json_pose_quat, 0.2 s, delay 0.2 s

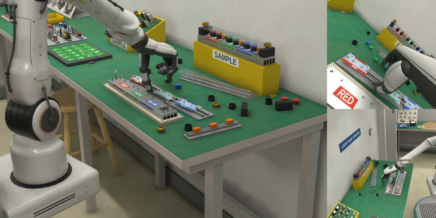R 633 99 33, 12 0 -99, 99 -5 12, 49, tips 22 18 177, 22 114 178, 9 62 106, -14 57 94, -31 56 84. Base. Camera -604 -1176 688, 64 66 -39, 71 -71 -3
{"arm": {"position": [0.633, 0.099, 0.033], "rotation": [0.044, 0.725, 0.686, 0.044], "gripper": 0.049, "thumb": [0.022, 0.018, 0.177], "index": [0.022, 0.114, 0.178], "middle": [0.009, 0.062, 0.106], "ring": [-0.014, 0.057, 0.094], "little": [-0.031, 0.056, 0.084]}, "base": [0.000, 0.000, 0.000]}

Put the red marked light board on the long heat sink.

{"arm": {"position": [0.644, 0.097, 0.032], "gripper": 0.038, "thumb": [0.022, 0.020, 0.177], "index": [0.021, 0.113, 0.178], "little": [-0.030, 0.056, 0.083]}}
